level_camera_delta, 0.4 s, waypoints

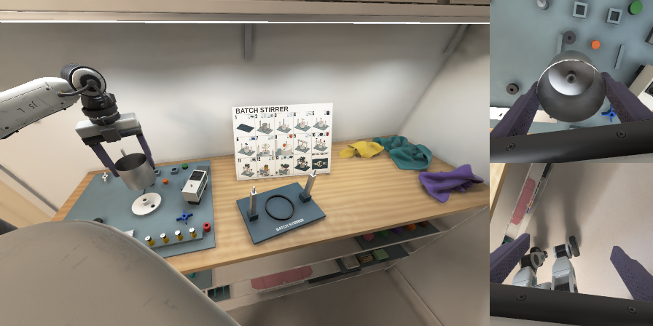R 393 232 6, 0 100 0, 53 0 -85, 128. L -360 352 398, -1 100 1, 87 0 48, 91. Base. Head 33 40. Camera 1361, 0 64 77, 100 0 0

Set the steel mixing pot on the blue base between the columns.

R500500500500500500500 L622478505500547499490 B500500500
